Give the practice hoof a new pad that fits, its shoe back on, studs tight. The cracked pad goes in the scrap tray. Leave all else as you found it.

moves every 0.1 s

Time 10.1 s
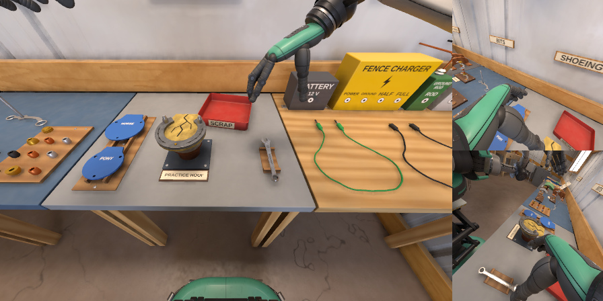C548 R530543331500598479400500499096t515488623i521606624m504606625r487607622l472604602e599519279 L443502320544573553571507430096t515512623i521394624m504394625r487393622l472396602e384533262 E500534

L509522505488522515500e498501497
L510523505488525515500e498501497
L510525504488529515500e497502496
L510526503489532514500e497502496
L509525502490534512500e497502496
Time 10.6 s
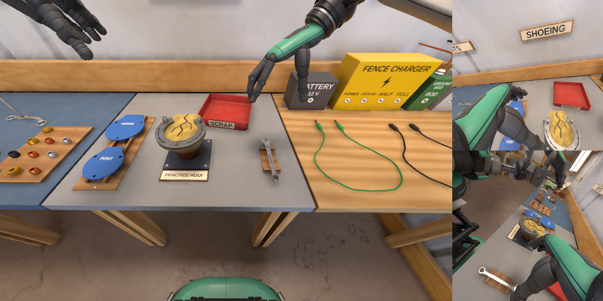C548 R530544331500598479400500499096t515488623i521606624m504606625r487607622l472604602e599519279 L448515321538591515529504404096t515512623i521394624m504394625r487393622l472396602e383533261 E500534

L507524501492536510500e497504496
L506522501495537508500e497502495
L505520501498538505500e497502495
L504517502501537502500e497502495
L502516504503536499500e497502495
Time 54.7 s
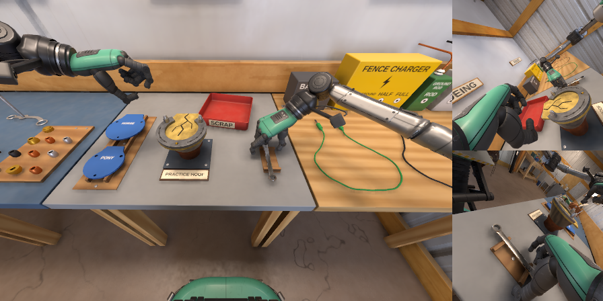C547 R531590332493600502404494472053t518498620i515589621m506543574r490541564l478539559e605547275 L449547341551585516419553474016t517475607i517431608m506457574r490460566l479461560e380540253 E500534

R503495502t493491497
R500485499t500511502i500499500
R499481498t503517504
R499480499t503514503
R500484500t501510501
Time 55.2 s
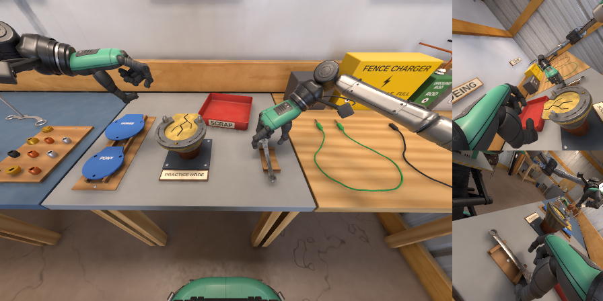C548 R532583332492600501405492471050t514501620i515587621m506543574r490541566l479539559e605545275 L449546341551585516419553474016t517475607i517431608m506457574r490460566l479461560e379540253 E500534

R501491500t499506500
Rt501503500
Rt500501500
Rt499500500
R500495500t500503495i500496493
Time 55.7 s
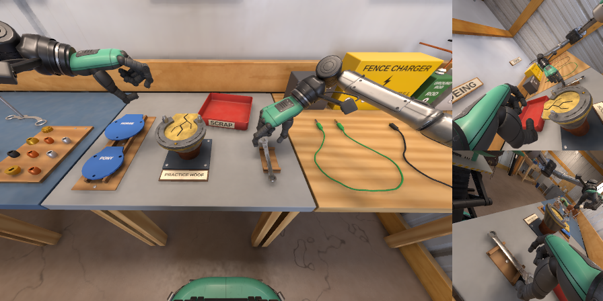C548 R532581332492600501405492471044t514507620i515587621m506543574r490541566l479539559e605544275 L449547341551585516419553474016t517475607i517431608m506457574r490460566l479461560e379540253 E500534

R500481500t502510486i501490486
R501465499500501501500t502512487i501489488e501485501
R504454498501502502500t501510491i501490493e503481500
R509453496501505503500t501508497i501491498e509483493 L506500499499500501500
R516462493501510505500t501505499i500499499 L521501497498502504500
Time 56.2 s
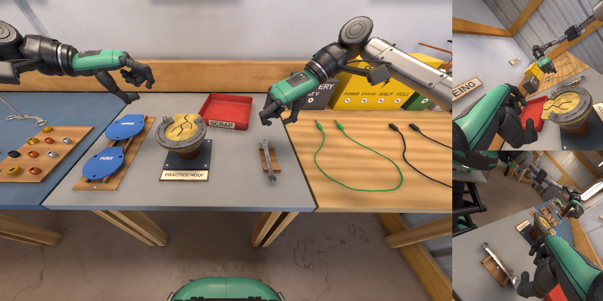C548 R533564331489599502404490474022t516521606i517572607m506543574r490541566l479539559e607538274 L450547341550585516419553474016t517475607i517431608m506457574r490460566l479461560e380540253 E500534

R523473491502515508500t500498500i500499500 L538500495496505507500
R526482490502516509500t501500500i500498500 L552500493495507509500e516494528
R526485490502516510500t500501500 L558499492494508510500e521491533
R524486490502516509500t500503500 L559499492494508510500e526489536
R524487489502516509500t500504499i501496499m500500499 L559500492494508510500
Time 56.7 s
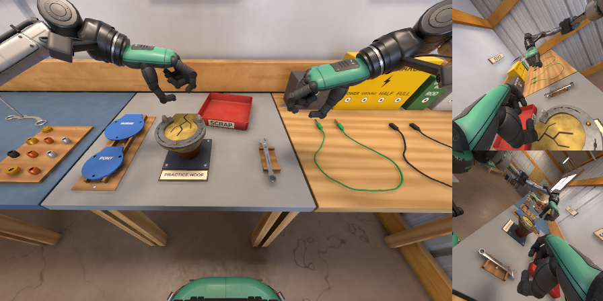C548 R545554327476597510403476501018t517523606i517569607m506543574r490541566l479539559e620536256 L474547337537593502409537480016t517475607i517431608m506457574r490460566l479461560e388537267 E500534

R524486489503516509500t500501500i500500501m500501500 L559500492494508511500
R524487489502516509500t500501500i500498500 L560500491494507511500
R524486489502516509500i499501501m500500501 L560500492495507510500e545484533
R524487489502516510500i500501500 L558505492495507510500e548485529
R524486490503516510500 L555515494495507509500e548491524
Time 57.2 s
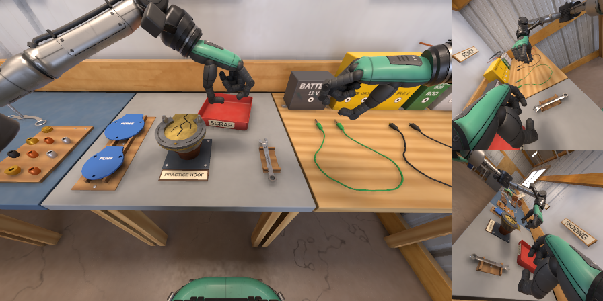C548 R558546322464590524414458529016t517525606i517568608m506544575r490541566l479539559e628533234 L507549332516598487402515491016t517475607i517431608m506457574r490460566l479461560e410530285 E500534

R524487489503516509500 L550527495495506508500e546499519
R523487489502516509500 L541539498496505506500e539508514
R523487489502516509500 L534546500498504505500e533514510
R523487490502516509500 L531550501498503504500e531518507
R523486489502516509500 L530547500498503503500e531517505
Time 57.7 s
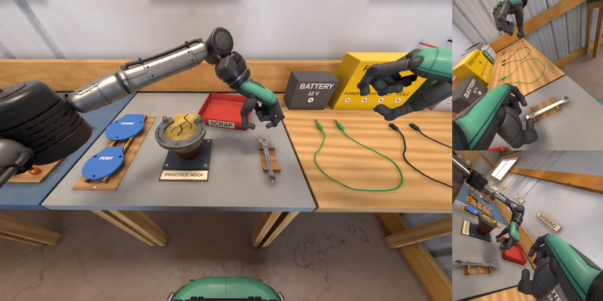C548 R569540317460584537431445547016t517525606i517569608m506543575r490541566l479539559e628527211 L525568331505598480400505498016t517475607i517431608m506457574r490460566l479461560e431534293 E500534

R523486489503516509500 L526542500499502503500
R522488489502516509500e490502465 L520532499499502503500
R519489491502514508500e492510472 L510516500
R514491493501510506500e494510481
L499499500
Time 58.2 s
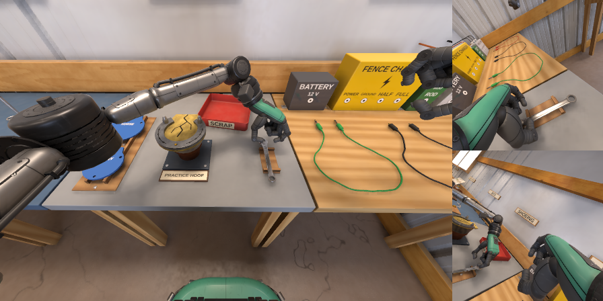C548 R579533313459576551454435560016t517525606i517569608m506543575r490541566l479539559e624529195 L533581331501598479400501501016t517475607i517431608m506457574r490460566l479461560e441539294 E500534

R501500499500501500500 L499501499
hold
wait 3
L500499500
L500499500
hold
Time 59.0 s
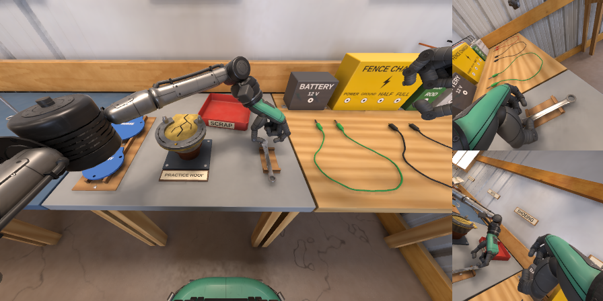C548 R579533313460576551454435560016t517525606i517569608m506543575r490541566l479539559e623529194 L533581331501598479400501501016t517475607i517431608m506457574r490460566l479461560e441539294 E500534

hold
L499509499
L499519498500501500500
L499524497
L500521498
L500518499
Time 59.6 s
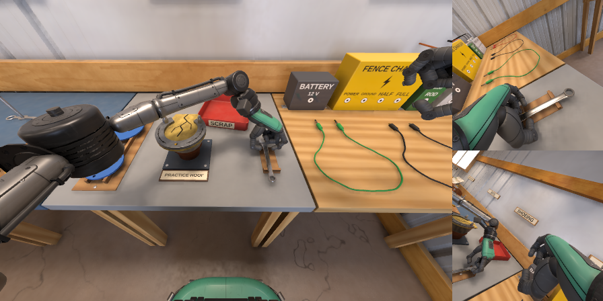C548 R579533313460576551454435560016t517525606i517569608m506543575r490541566l479539559e623529194 L533590330501598478400501502016t517475607i517431608m506457574r490460566l479461560e441544293 E500534

L500513500
L500507500
hold
hold
hold
Lt500495500i500505500
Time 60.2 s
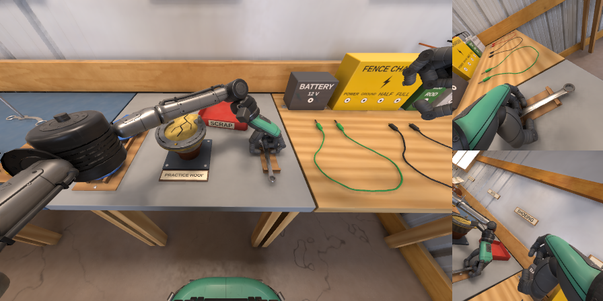C548 R579533313460576551454435560016t517525606i517569608m506543575r490541566l479539559e623529194 L533593330501598479400501502016t517475607i517431608m506457574r490460566l479461560e441545293 E500534

hold
Li500505500
Lt500498500i500505500
Li501505500
Lt500498500i501505500
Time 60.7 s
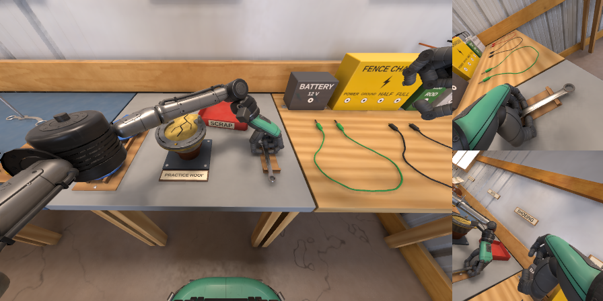C548 R579533313460576551454435560016t517525606i517569608m506543575r490541566l479539559e623529194 L533593330501598479400501502006t517469607i518439608m506457574r490460566l479461560e441545293 E500534

Lt500497500i501505500
Lt500496500i500505500
Lt500498498i500503498
Lt501492495i501509494m500500498r500500498l500500498
Lt502485491i503514490m500500497r500500497l501500497
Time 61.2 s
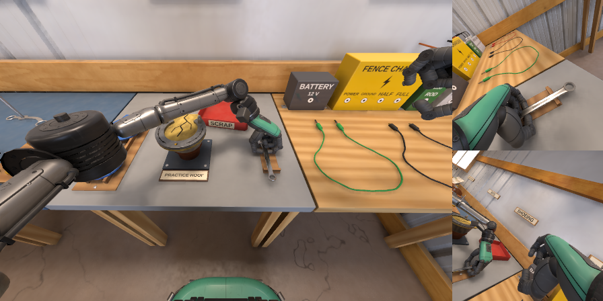C548 R579533313460576551454435560016t517525606i517569608m506543575r490541566l479539559e623529194 L533593330501598479400501502000t518466605i519445607m507457572r490460565l478461559e441545293 E500534

Lt502484491i503515490m500500497
Lt502485493i503513492m500500497r500500497l501499497
Lm500500497r500500497
Lt501487493i502512493m500500497l500500498
Lt502485492i503513492m500500497r500500497l500500498
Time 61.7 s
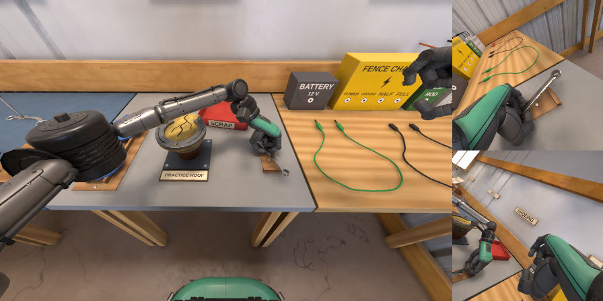C548 R579533313460576551454435560016t517525606i517569608m506543575r490541566l479539559e623529194 L533593330501598479400501502000t518460604i520450605m507456567r490460561l479460555e441545293 E500534

Lt502485491i503514491m500500497l500500498
L500498499498502499500t502484491m500500497r500499497l500499498
L500496499495506497500t502484490i503515490l500499498
L500491499491509495500t502483490m500499498r500499498
L500483499487510494500t502486492i503512492l500499498
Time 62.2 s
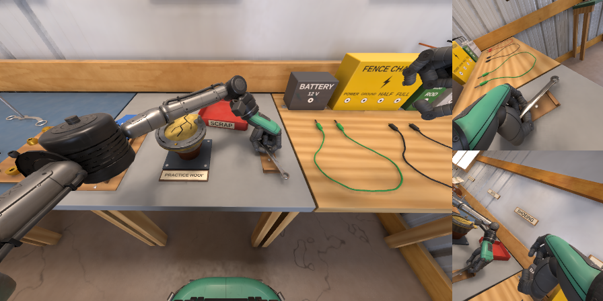C548 R579533313460576551454435560016t517525606i517569608m506543575r490541566l479539559e623529194 L533591329503595470401507510000t518460606i520450607m507456563r490459557l478459552e444547293 E500534

L500470498486506493500t501489494i502509494m500499499r499499498
L500457497487501493500t501488493i502510493e508487503
L499447497491497495500t502486492i503512492r500498499
L498442496496493497500t502485490i503513490
L499445495499492498500t502483489i503515489r500499500
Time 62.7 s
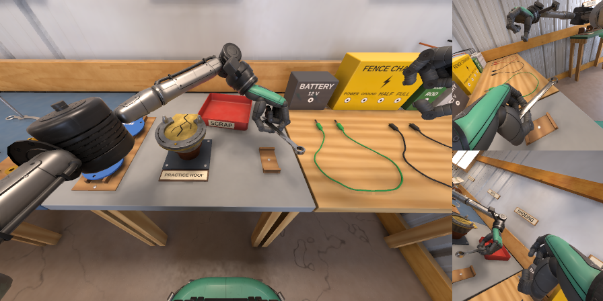C548 R579533313460576551454435560016t517525606i517569608m506543575r490541566l479539559e623529194 L533566327513589456402517506000t518460606i519450607m507455563r490457555l478458550e446541294 E500534

L499451495500493498500t503482488i504515488
L500466496500495498500e488485500
L500483498e493491500
hold
hold
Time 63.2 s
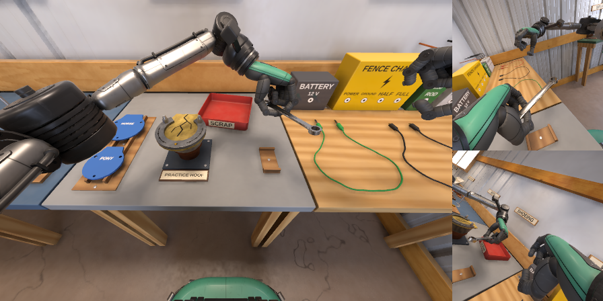C548 R579533313460576551454435560016t517525606i517569608m506543575r490541566l479539559e623529194 L533555326517589457402519500000t518460606i519450607m507455563r490457556l478458550e441535294 E500534

hold
hold
R500499499
B500507500
B500519500
B499533500
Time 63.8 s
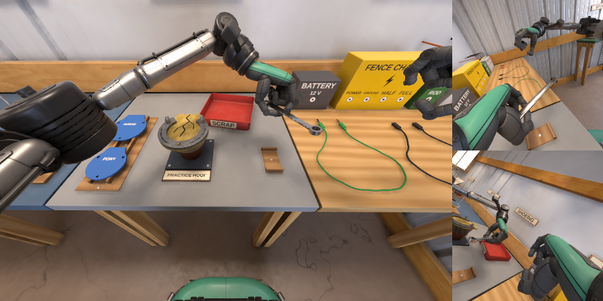C548 R579534313459576551454435560016t517525606i517569608m506543575r490541566l479539559e623529194 L533555326516589457402518500000t518460606i519450607m507455563r490457556l478458550e441535294 E500534

B499545500
B499554500
B499561500
B499564500
B499565500
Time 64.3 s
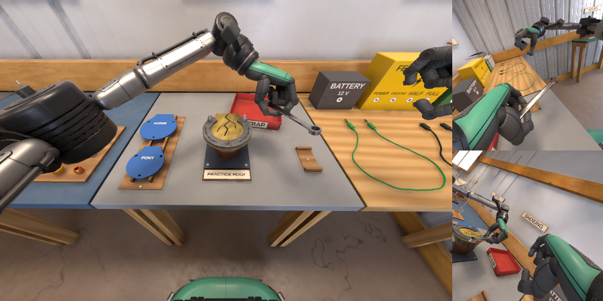C548 R579533313460576551454435560016t517525606i517569608m506543575r490541566l479539559e627529194 L533555326517589457402519500000t518460606i519450607m507455563r490457556l478458550e444535294 E500534

B499562499
B499557500
B499548500
B499537500
B500524500
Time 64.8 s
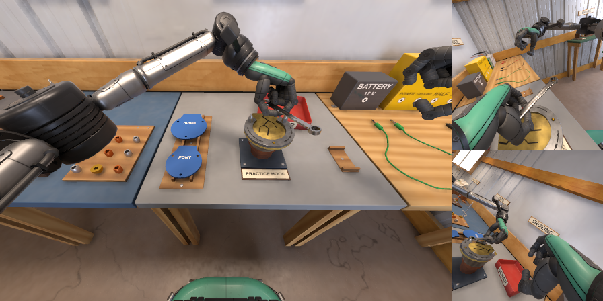C548 R579533313460576551454435560016t517525606i517569608m506543575r490541566l479539559e625529194 L533555326518588457402520500000t518460606i519450607m507455563r490457556l478458550e442535294 E500534

L504500500500500501500
hold
hold
hold
L497499499
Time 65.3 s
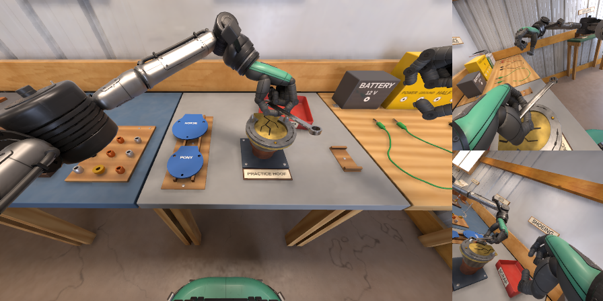C548 R579533313460576551454435560016t517525606i517569608m506543575r490541566l479539559e623529194 L533555326517589457402518500000t518460606i519450607m507455563r490457556l478458550e440535294 E500534

hold
hold
hold
hold
hold
